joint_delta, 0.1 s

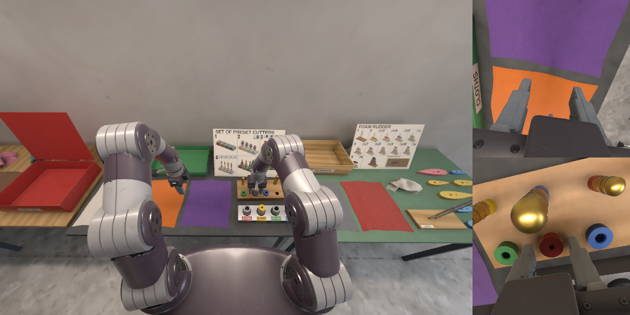R joints -12 44 27 85 0 23 12, 467 -105 64, 1 0 -100, 0 -100 0, 45. L joints 11 23 27 99 1 31 -102, 431 258 168, 0 -1 -100, -100 1 0, 52. Torso joints 783. Base. Head 0 48. Camera 22 1 838, 67 0 -74, 0 -100 0

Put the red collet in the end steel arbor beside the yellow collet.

R500509502494500495500500
